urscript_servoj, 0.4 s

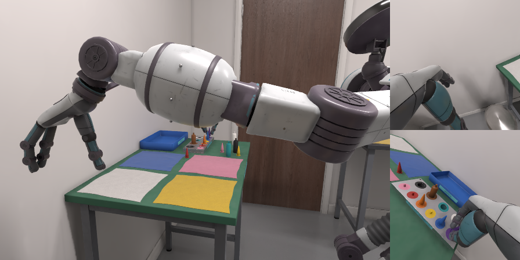R joints 88 61 -47 86 72 -64 2, 842 -469 61, 0 0 -100, 97 26 0, 6, tips 22 44 153, 30 71 155, 6 70 155. L joints 118 51 -64 52 -113 70 -170, 954 610 216, 0 0 -100, -98 -20 0, 119, tips 21 13 152, 30 -130 154, 6 -130 154. Torso joints 372. Base. Camera 535 1078 413, 25 -95 -21, -97 -25 0
servoj([1.5281, 1.0584, -0.8145, 1.4949, 1.2506, -1.1198, 0.0387]) # right
rq_move(242) # right
set_thumb([0.022, 0.044, 0.153]) # right
set_index([0.030, 0.071, 0.155]) # right
set_middle([0.006, 0.070, 0.155]) # right
servoj([2.0544, 0.8886, -1.1256, 0.9144, -1.9665, 1.2160, -2.9610]) # left
rq_move(0) # left
set_thumb([0.021, 0.013, 0.152]) # left
set_index([0.030, -0.130, 0.154]) # left
set_middle([0.006, -0.130, 0.154]) # left
set_torso([0.372])
set_base([0.000, 0.000, 0.0000])

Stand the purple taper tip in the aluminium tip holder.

servoj([1.5146, 1.0560, -0.8157, 1.4922, 1.2452, -1.1055, 0.0376]) # right
rq_move(255) # right
set_thumb([0.023, 0.052, 0.151]) # right
set_index([0.029, 0.066, 0.153]) # right
set_middle([0.006, 0.068, 0.153]) # right
set_base([0.000, 0.000, -0.0001])
